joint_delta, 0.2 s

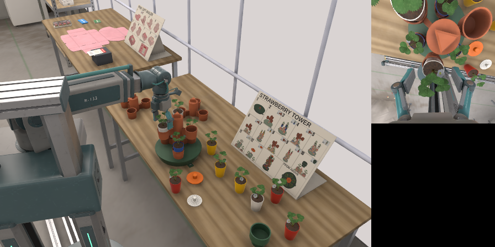R joints 64 84 11 15 0 -84 -9, 259 -436 904, 0 0 -100, -82 -57 0, 78. Torso joints 694. Base. Camera -874 -339 1729, 79 -14 -59, -18 -98 -2

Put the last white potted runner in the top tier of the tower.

R510572500500500428485500 B500500500
